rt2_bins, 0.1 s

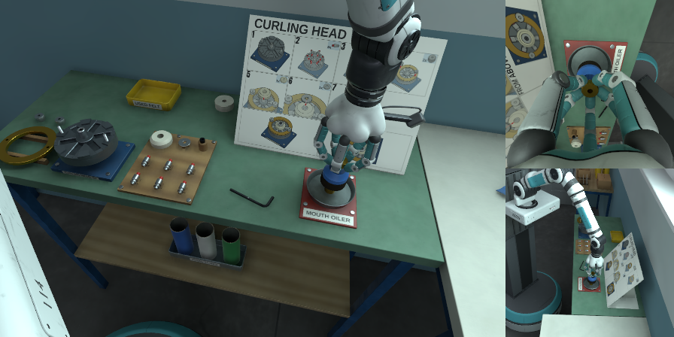R 642 -17 108, 0 0 -100, -97 25 0, 22, tips 0 -20 147, 20 -7 147, 12 15 147, -9 15 145, -17 -5 146. Base. Camera 231 -208 542, 45 49 -75, 76 -65 3

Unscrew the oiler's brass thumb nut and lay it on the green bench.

0 128 128 128 128 128 128 244 128 128 128 128 128 128 128 128 128 128 128 128 128 128 128 128 128 128
